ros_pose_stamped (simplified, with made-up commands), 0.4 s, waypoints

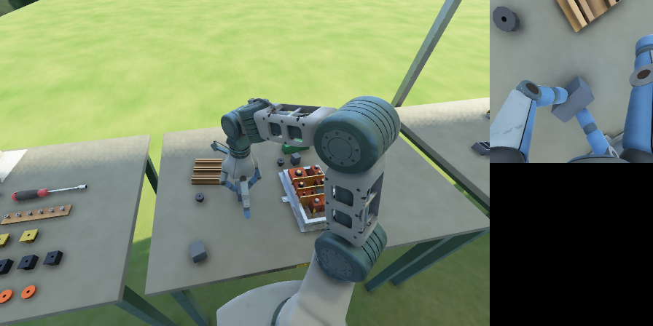R 474 71 66, 1 0 -100, 0 -100 0, 24, tips 0 -20 156, 113 0 147, 0 23 157, -113 0 147. Base. Camera 20 148 652, 69 -14 -71, -20 -98 0
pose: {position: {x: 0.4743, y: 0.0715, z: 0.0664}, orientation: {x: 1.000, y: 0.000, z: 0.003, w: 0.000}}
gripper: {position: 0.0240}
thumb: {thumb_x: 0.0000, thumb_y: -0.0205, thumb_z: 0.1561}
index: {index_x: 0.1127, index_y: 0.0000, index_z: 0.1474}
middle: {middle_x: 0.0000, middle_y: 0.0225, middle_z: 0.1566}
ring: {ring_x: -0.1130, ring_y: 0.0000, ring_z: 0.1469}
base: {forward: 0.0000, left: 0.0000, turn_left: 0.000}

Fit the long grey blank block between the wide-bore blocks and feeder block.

pose: {position: {x: 0.4834, y: -0.0086, z: 0.1224}, orientation: {x: 1.000, y: -0.004, z: -0.001, w: 0.000}}
gripper: {position: 0.0090}
thumb: {thumb_x: 0.0000, thumb_y: -0.0104, thumb_z: 0.1516}
index: {index_x: 0.1062, index_y: 0.0000, index_z: 0.1520}
middle: {middle_x: 0.0000, middle_y: 0.0062, middle_z: 0.1495}
ring: {ring_x: -0.1019, ring_y: 0.0000, ring_z: 0.1539}
